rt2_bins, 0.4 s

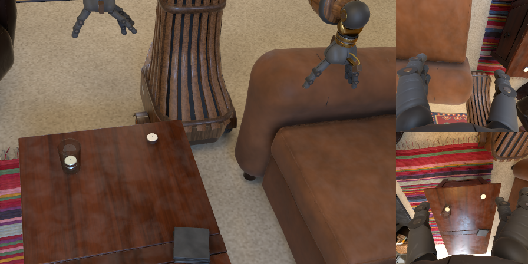R 262 -403 339, 0 0 -100, 0 100 0, 126, tips 0 -76 145, 23 102 130, 0 74 147, -23 102 130. L 579 237 329, 0 0 -100, 0 -100 0, 126, tips 0 76 145, 23 -74 147, 0 -74 147, -23 -74 147. Camera 1582 -558 1267, -65 26 -71, 26 96 11

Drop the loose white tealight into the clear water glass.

0 136 134 116 127 123 128 43 128 139 128 128 128 128 128 117 128 128 128 128 128 128 128 128 128 128 0 128 128 128 128 128 128 128 128 128 128 128 128
